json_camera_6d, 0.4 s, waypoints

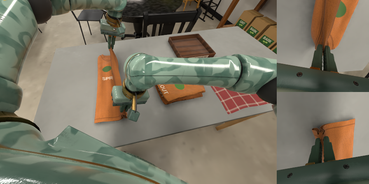R -56 65 421, -31 56 77, -92 3 -40, 6. L -152 -252 593, -30 56 77, -92 4 -39, 5. Base. Camera 455, 0 -54 -84
{"right": {"position": [-0.056, 0.065, 0.421], "rotation": [0.241, 0.828, -0.507, -0.918, 0.026, -0.395], "gripper": 0.006}, "left": {"position": [-0.152, -0.252, 0.593], "rotation": [0.250, 0.829, -0.500, -0.920, 0.042, -0.390], "gripper": 0.005}, "base": [0.000, 0.000, 0.000]}

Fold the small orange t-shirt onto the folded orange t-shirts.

{"right": {"position": [-0.047, 0.067, 0.430], "rotation": [0.227, 0.828, -0.513, -0.919, 0.008, -0.394], "gripper": 0.007}, "left": {"position": [-0.134, -0.248, 0.611], "rotation": [0.232, 0.833, -0.502, -0.921, 0.024, -0.388], "gripper": 0.007}, "base": [0.000, 0.000, 0.000]}
